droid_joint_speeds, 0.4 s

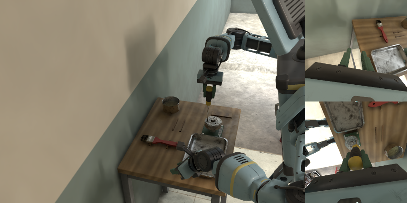R joints 103 26 -81 109 -87 98 -8, 402 -75 228, 1 0 -100, 100 2 1, 29. L joints 40 92 -40 127 -110 35 21, 438 367 179, 64 -30 -71, -42 -91 1, 31. Torso joints 496. Base. Camera 209 1133 1053, 30 -76 -57, -94 -33 -7

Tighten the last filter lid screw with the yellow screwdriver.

[0.03, -0.01, -0.03, 0.03, 0.02, -0.02, 2.23, 0.99, 0.01, 0.01, 0.01, 0.01, 0.00, 0.00, 0.00, 0.72, -0.002, 0.000, 0.000, 0.000]
